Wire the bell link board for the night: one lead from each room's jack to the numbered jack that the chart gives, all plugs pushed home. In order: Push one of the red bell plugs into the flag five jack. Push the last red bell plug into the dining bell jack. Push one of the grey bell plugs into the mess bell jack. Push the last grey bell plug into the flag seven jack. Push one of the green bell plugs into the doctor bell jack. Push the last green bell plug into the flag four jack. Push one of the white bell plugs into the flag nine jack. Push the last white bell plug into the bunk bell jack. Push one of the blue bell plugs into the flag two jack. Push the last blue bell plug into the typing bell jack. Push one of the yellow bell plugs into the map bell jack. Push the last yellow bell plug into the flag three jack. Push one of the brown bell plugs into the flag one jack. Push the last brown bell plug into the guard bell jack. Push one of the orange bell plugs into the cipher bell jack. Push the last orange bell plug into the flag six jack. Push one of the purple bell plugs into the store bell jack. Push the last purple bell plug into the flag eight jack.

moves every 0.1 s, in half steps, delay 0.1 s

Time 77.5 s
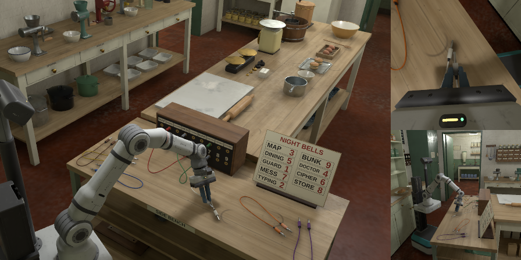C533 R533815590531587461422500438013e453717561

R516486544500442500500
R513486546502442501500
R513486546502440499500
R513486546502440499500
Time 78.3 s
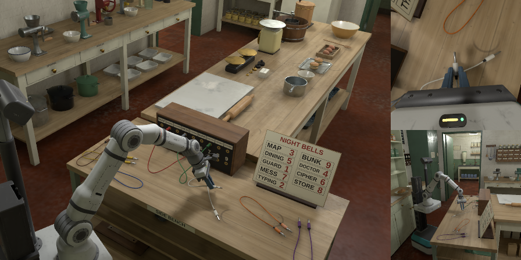C533 R538810608550587496492499400013e448712558

R513484546502440501500
R511486547500440500500
R511484545500440500500
R511486547502440501500
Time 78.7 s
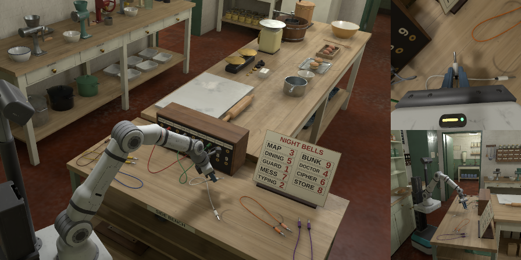C533 R541807619546587519539500408013e450712556

R513486548502438499500
R511488545501440498500
R510490545500444500500
R512492543500450500500
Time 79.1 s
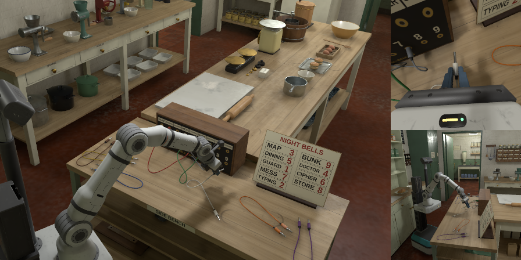C533 R543804629534587536573500432013e455716557

R515504540502464501500
R516516536502478501500
R517524534500490500500
R516524530
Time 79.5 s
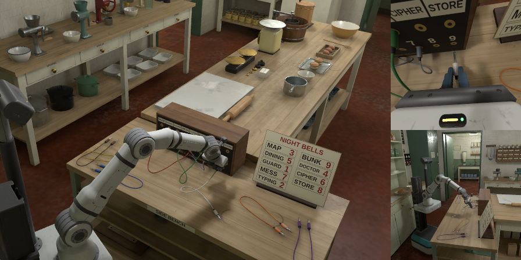C533 R547807637526587542585500447013e461723560

R509516517
R503506505
hold
hold
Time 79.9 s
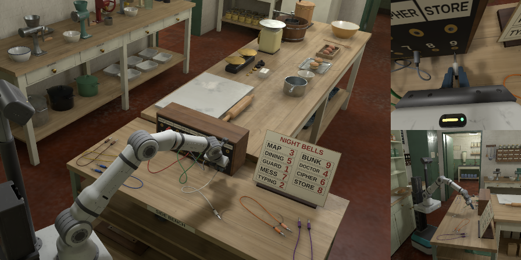C533 R548809639526587542585500447013e462726562

R505500504500498500500
R510500509
R511502514
R510502516
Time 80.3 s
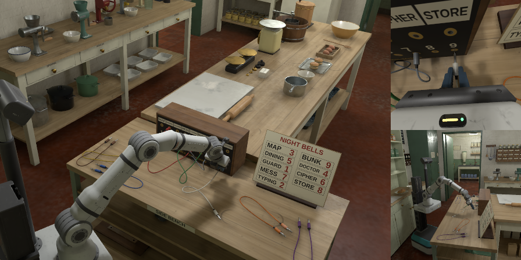C533 R550809641526587542585500448013e464728563

R511498518
R513500525
R515502525
R517500528
